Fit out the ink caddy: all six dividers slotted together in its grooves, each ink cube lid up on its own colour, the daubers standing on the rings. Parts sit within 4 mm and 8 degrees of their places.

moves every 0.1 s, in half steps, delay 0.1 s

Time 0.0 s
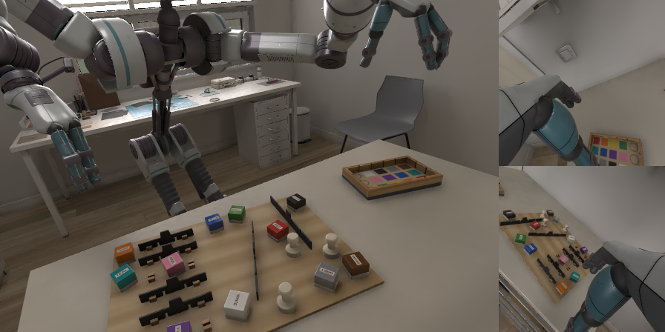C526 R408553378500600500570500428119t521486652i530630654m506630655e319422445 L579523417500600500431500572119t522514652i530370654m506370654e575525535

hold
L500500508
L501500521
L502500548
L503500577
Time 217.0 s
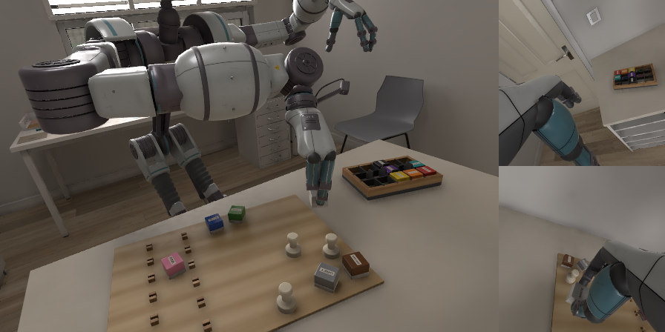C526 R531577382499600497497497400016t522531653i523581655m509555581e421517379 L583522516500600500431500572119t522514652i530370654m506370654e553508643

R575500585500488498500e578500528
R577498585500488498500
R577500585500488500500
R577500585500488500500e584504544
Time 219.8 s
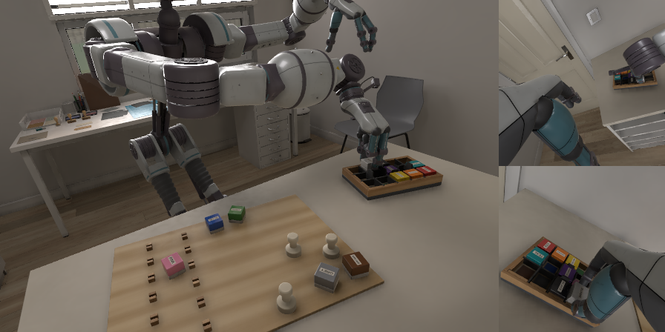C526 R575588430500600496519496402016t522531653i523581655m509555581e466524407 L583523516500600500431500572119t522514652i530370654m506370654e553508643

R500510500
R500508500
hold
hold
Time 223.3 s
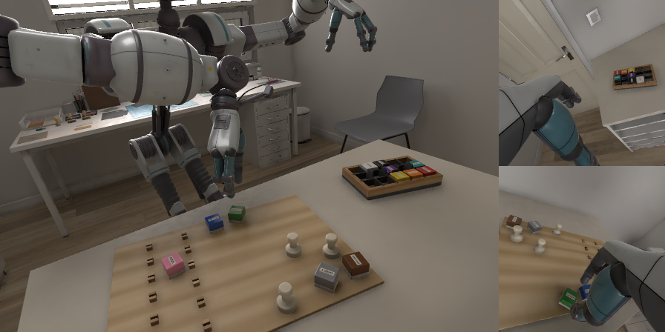C526 R482578394500600497476497403025t522526653i522590654m509554593e389494375 L582522516500600500431500572119t522514652i530370654m506370654e553508643

hold
hold
hold
R501508496
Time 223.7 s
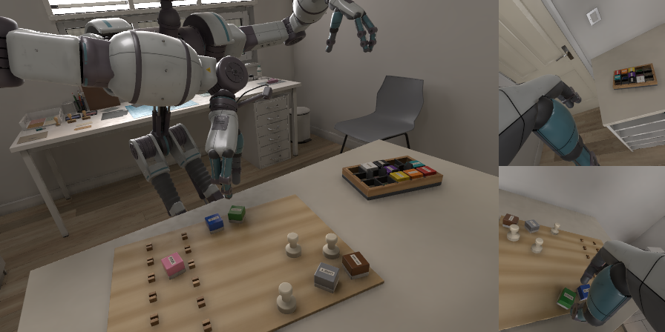C526 R481578394499600497476497403025t522526653i522590654m509554593e389494375 L583523516500600500431500572119t522514652i530370654m506370654e553508643

R502518492
R503538488
R503550486
R500556490e505526497
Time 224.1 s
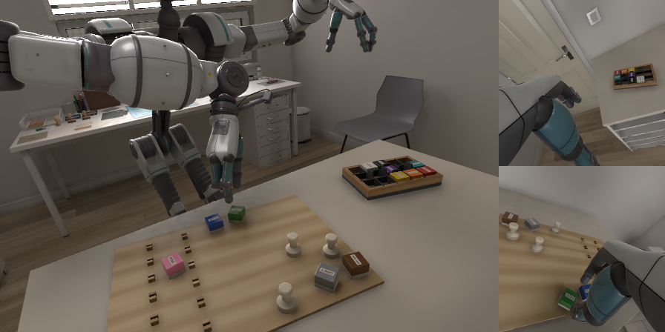C526 R482582393499600497475497403025t522526653i522590654m509554593e389496374 L583522516500600500431500572119t522514652i530370654m506370654e553508643

R499550494t500502500e505518497
R500538498t500505500i500496500e506514499 Le500500500
R500526500e504512499
R502510500t500504500i500496500
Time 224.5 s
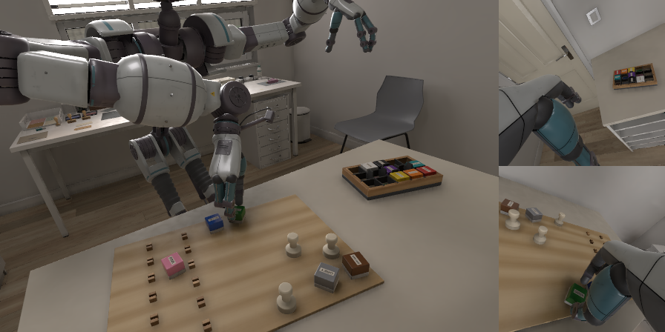C526 R482592391499600497475497403021t522529653i522588654m509554593e391501374 L583522516500600500431500572119t522514652i530370654m506370654e553508643

Rt500504500i501496500
hold
Rt499504500i500496500
Rt500502500i500499500
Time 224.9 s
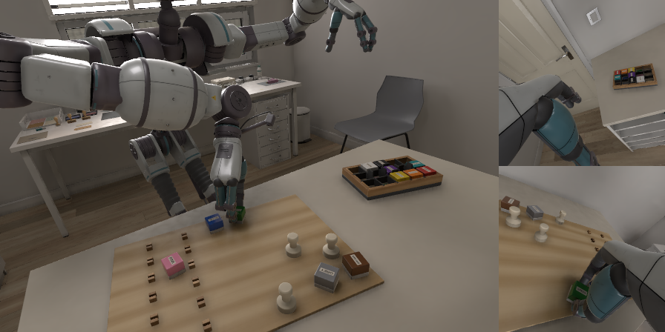C526 R482593391499600497475497403016t522532653i523585655m509554593e391502374 L583522516500600500431500572119t522514652i530370654m506370654e553508643

Rt500505499i500495499m500500497
Rm500499496
R500494500t501506499i501493499
R500482500m500500496
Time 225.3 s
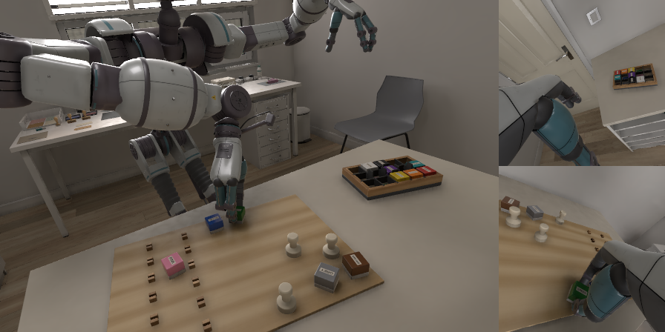C526 R482593391499600497475497403015t521533653i523584655m509554590e391502374 L583523516500600500431500572119t522514652i530370654m506370654e553508643

R502460500i501494499m500500496
R506434501500498500500m500500496e489466502
R528426504500496500500m500500496e511460505 Le500498500
R563438512500492500500e546464506
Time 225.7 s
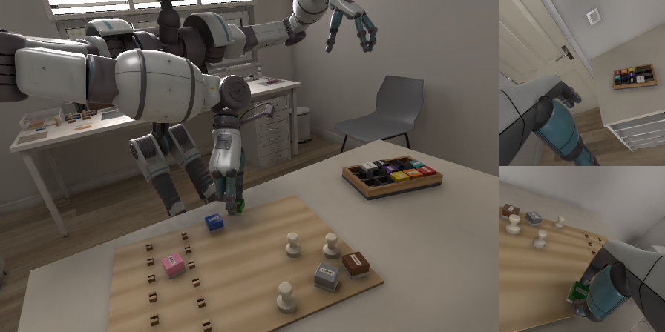C526 R483584392499600497476497403015t522533653i523583655m509554585e390496374 L583523516500600500431500572119t522514652i530370654m506370654e554509642

R594460519500488500500m500501497e580474510
R608486522502486502500e593490515
R612494521500486500500e596498518
R610500521500486500500e592500519
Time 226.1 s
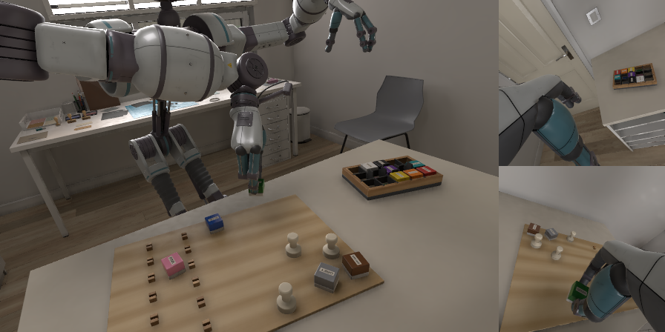C526 R501577395499600497484497401015t522533653i523583655m509555582e408493377 L583522516500600500431500572119t522514652i530370654m506370654e553508643

R608500522498484498500e591500523 Le498498502
R610500523498484498500e586502526
R612498523498484498500e586502529
R610504523500486498500e583510531
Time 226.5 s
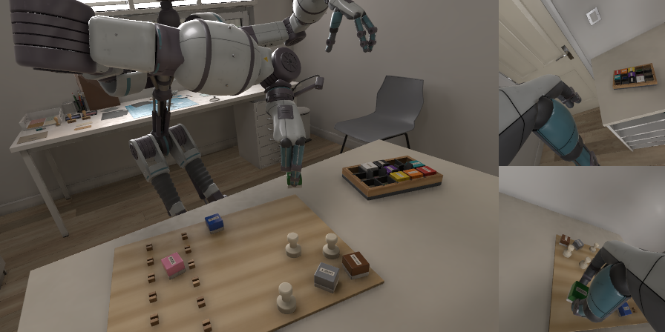C526 R521576399499600497493497400015t522533653i523583655m509555581e422493381 L583522516500600500431500572119t522514652i530370654m506370654e553508643

R612500521500486498500e580506534
R610500521498484498500e580504538
R612498521498484498500e581506543
R610502523498484498500e578512544
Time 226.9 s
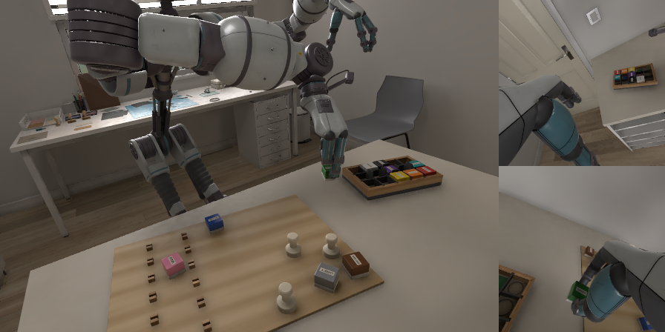C526 R546577405499600497505497400015t522533653i523583655m509555581e444494390 L583523516500600500431500572119t522514652i530370654m506370654e553508643

R610502521498486498500e577514548
R610504521498486498500e571516549
R602508519499486496500e567520548
R586524517498488498500e556526543
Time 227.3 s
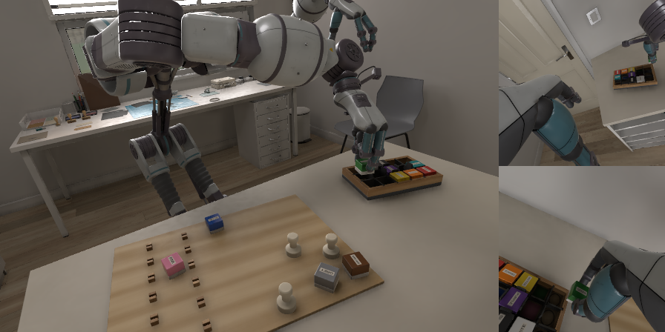C526 R565577409499600497514498401015t522533653i523583655m509555581e456496398 L583522516500600500431500572119t522514652i530370654m506370654e553508643

R561532512498492498500e538528531
R530534505e521522517
R506526499
R497512497
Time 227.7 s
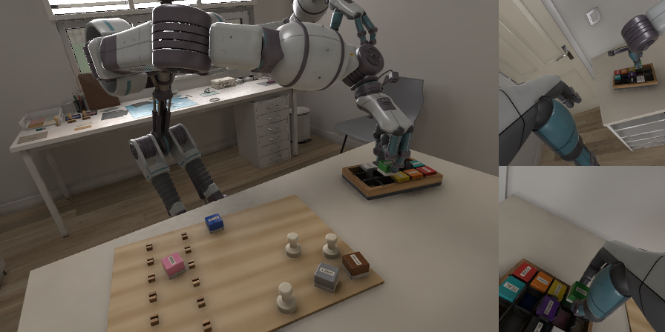C526 R579583412499600497519498402015t522533653i523583655m509555581e466502406 L583523516500600500431500572119t522514652i530370654m506370654e553508643

R496504499500498498500
hold
hold
hold
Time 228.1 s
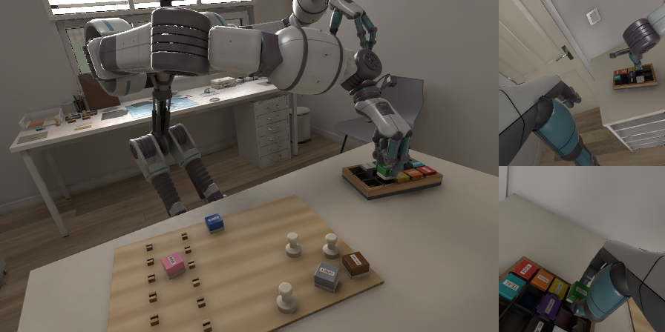C526 R578584411500600497520497402015t522533653i523583655m509555581e465502405 L582522516500600500431500572119t522514652i530370654m506370654e553508643

R500502498500502498500
R498506498500504498500
R498510500
R500510500500502500500
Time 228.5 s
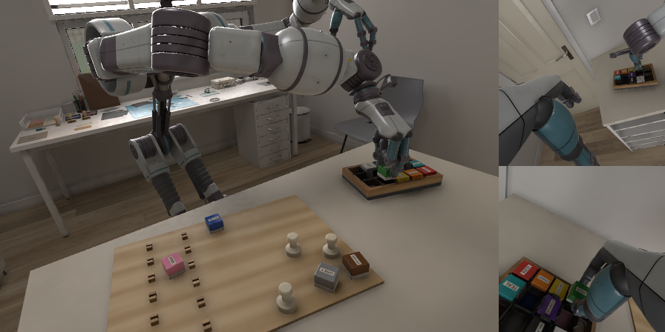C526 R578585411501600498519497402015t522533653i523583655m509555581e465503405 L583523516500600500431500572119t522514652i530370654m506370654e553508643

R500510500
R500510500
R500512500
R500510500
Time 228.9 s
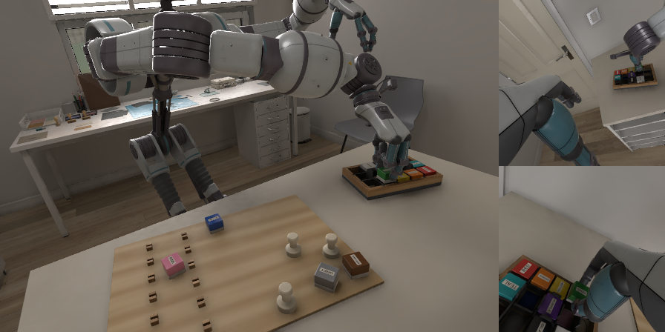C526 R578587411501600498518497402015t522533653i523583655m509555581e465505405 L583523516500600500431500572119t522514652i530370654m506370654e553508643

R500510500
R500510500
R500510500
R500508500t502507499m500501499
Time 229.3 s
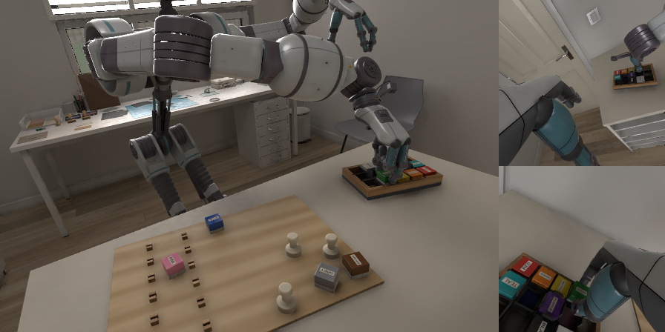C526 R578589411501600498518497402015t522533653i523583655m509555581e465506405 L583523516500600500431500572119t522514652i530370654m506370654e553508643

hold
R500502502
hold
R500502500
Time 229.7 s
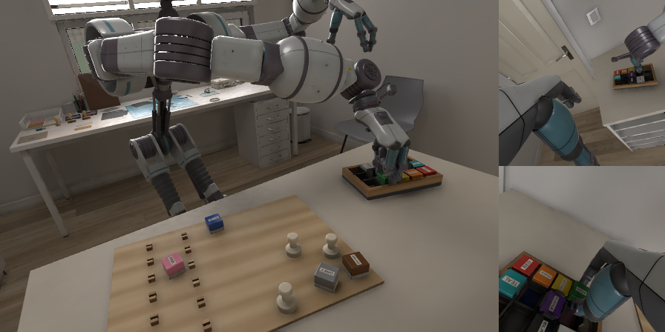C526 R578590411501600497518497402016t522534654i523584655m509556581e466506405 L583523516500600500431500572119t522514652i530370654m506370654e553508643

hold
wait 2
Rt500503499i500497499
R500504500t500501500i500500501
Rt500499500i500501500
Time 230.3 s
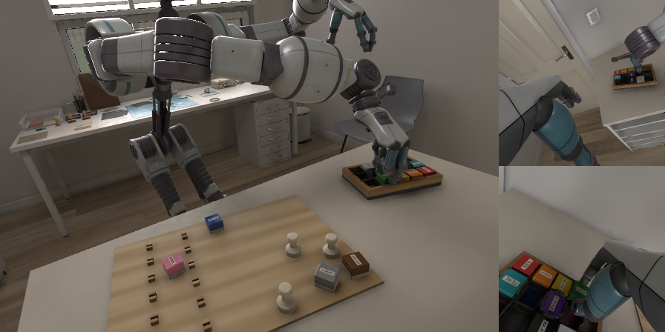C526 R578590411501600497518497402016t522533654i523584655m509556581e466506405 L583523516500600500431500572119t522514652i530370654m506370654e553508643

hold
Rt500499500i500501499
R500498500t500499500i500501500
R500486500t500494500i499505500m500500501e498486500
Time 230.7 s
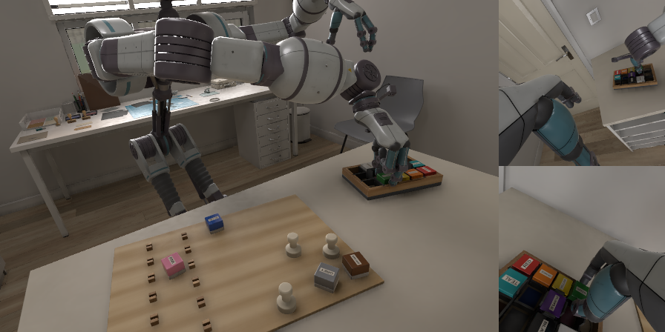C526 R578590411501600497518497402018t522532654i523586655m509556581e466507405 L583523516500600500431500572119t522514652i530370654m506370654e553508643

R498470500t500493500i499505500m500499506e495478497
R485448493500498500500t500495500i500503500m500500507e481464485
R465436484m499500507e461458471
R433444469500494500500m499500506e433456450
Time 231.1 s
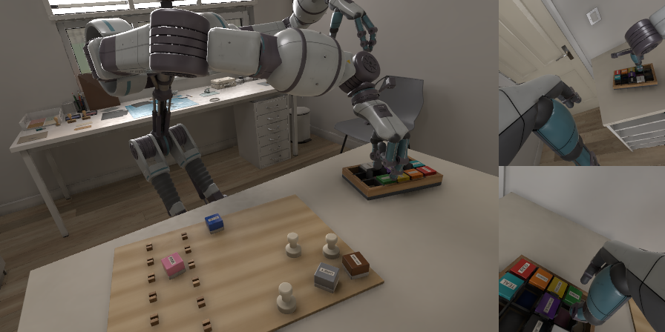C526 R576583411501600497519497402026t522526654i522590655m509555587e464503404 L583523516500600500431500572119t522514652i530370654m506370654e553508643

R404472460502492500500m500499505e408470434
R390494451502490500500t499500500m500500502e393480429
R388502450502490502500m500500502e388484434
R388500450502488502500e385490439
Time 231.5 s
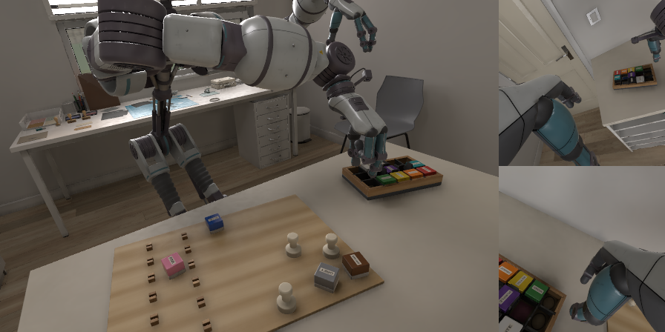C526 R558578402502600497525497403026t522526654i523590655m509554592e447496392 L582523516500600500431500572119t522514652i530370654m506370654e553508643

R388500452502490502500e381490447 Le500500498
R388502452502490502500e379494452
R390498451500490500500e376488460
R388504450502490502500e376494466
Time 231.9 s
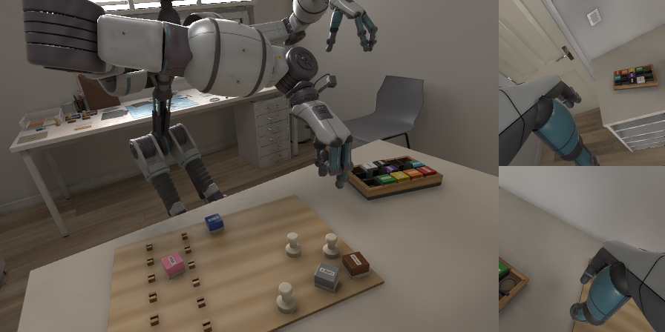C526 R533577391502600497533497406026t521526654i523590655m508554593e417493379 L583522516500600500431500572119t522514652i530370654m506370654e553508643

R390502451502490502500e371496471
R390500453502490500500e369502479
R388502452500490500500e366504486
R390500453500490500500e364508492
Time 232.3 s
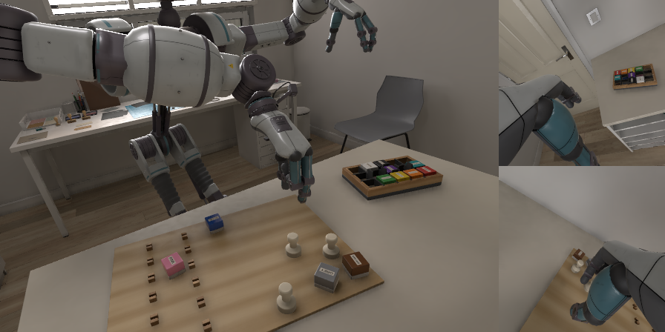C526 R513578383502600498539497408026t521526654i523590655m508554593e398493375 L583523516500600500431500572119t522514652i530370654m506370654e553508643

R390500451502490502500e362510502
R390500451502490502500e363512508
R390502453500490500500e365516517
R392498453500490500500e361516524
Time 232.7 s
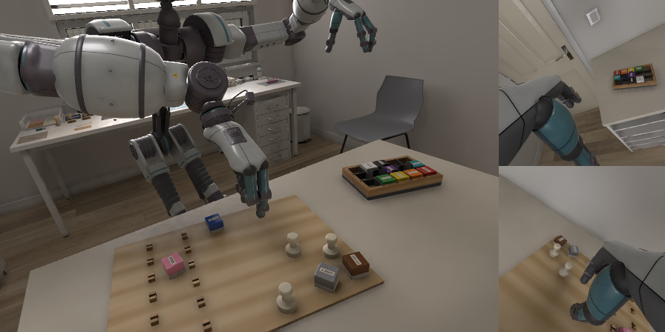C526 R491578373501600498546497411026t521526654i523590655m508554593e370495375 L583523516500600500431500572119t522514652i530370654m506370654e553509643

R388502452500488500500e367518534
R390502451500490500500
R392500451500490500500
R398500454500490500500
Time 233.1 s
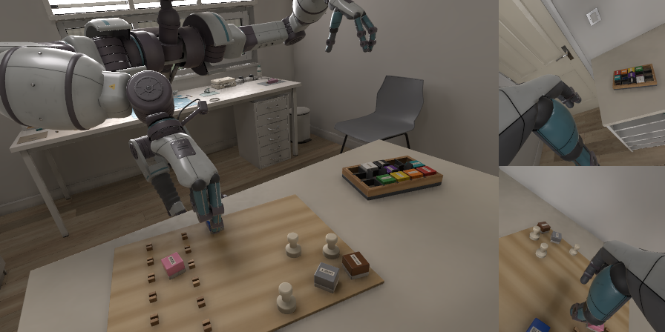C526 R468578363502600497552497415026t521526654i523590655m508554593e342499382 L582523516500600500431500572119t522514652i530370654m506370654e553508643

R407500459500492500500
R431502470502494500500
R457500480
R482500490500498500500
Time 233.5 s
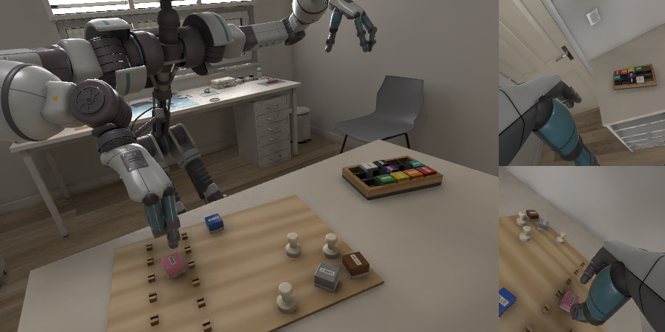C526 R451578355502600498557497418026t521526654i523590655m508554593e320506392 L582522516500600500431500572119t522514652i530370654m506370654e553508643

hold
hold
hold
hold
R502508498
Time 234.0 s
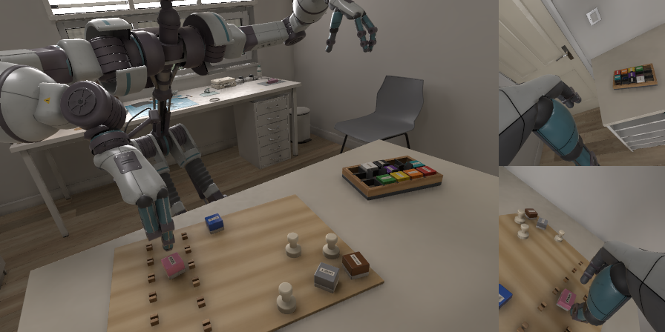C526 R450578355502600498557497418026t521526654i523590655m508554593e319506393 L583523516500600500431500572119t522514652i530370654m506370654e553508643

R505518497
R509538496500502502500e517498487
R509550496e524496485
R507556497
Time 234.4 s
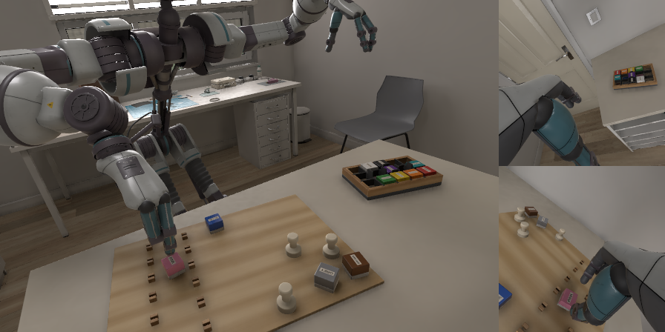C526 R451583354501600497557497418026t521526654i523590655m508554593e322506391 L582522516500600500431500572119t522514652i530370654m506370654e553508643

R504550499t500503500i499498500
R500538500t500506500i500494500
R498526500t500506500
Rt500506500i501494500
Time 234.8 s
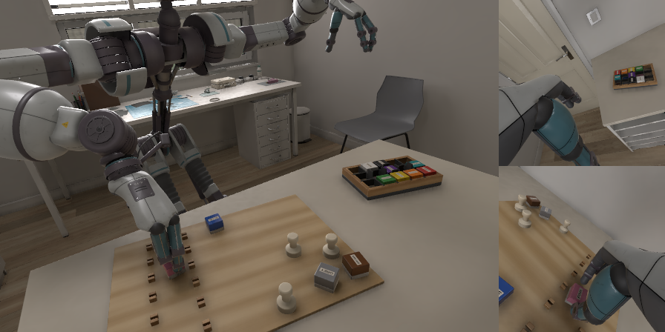C526 R452592354501600497557497418021t521530654i522587655m508554593e324507389 L583523516500600500431500572119t522514652i530370654m506370654e553508643

Rt500505500i501494500
R502500500t500501500i500499500
Rt500504499i500496499m500500499
Rt501506498i501494498m500499496
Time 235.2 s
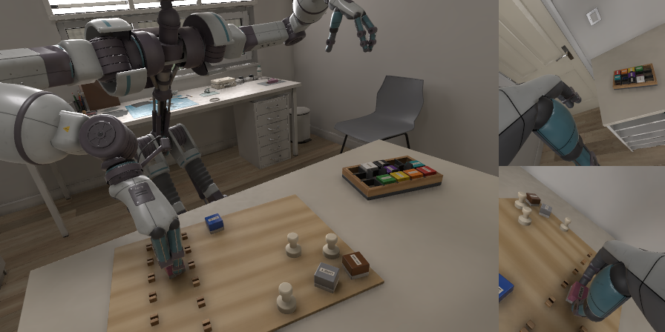C526 R452593354501600497557497418016t521532654i523584655m508554593e324507389 L583523516500600500431500572119t522514652i530370654m506370654e553508643

hold
Rt501507499i501493499m500500496
R500492500m500500496
R500480500m500500496
